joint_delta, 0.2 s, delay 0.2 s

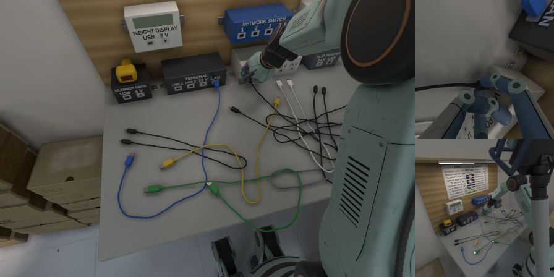R joints 14 18 99 29 23 -33, 591 -112 883, 52 3 -85, 85 -8 51, 20, tips 0 28 102, 10 -5 142, -13 -4 143. Torso joints 133. Base. Head -15 56. Camera 54 191 1371, 54 -14 -83, -26 -97 0

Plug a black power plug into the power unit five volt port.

R472502497341465637485t500500500i481503491m520502491 B500500500
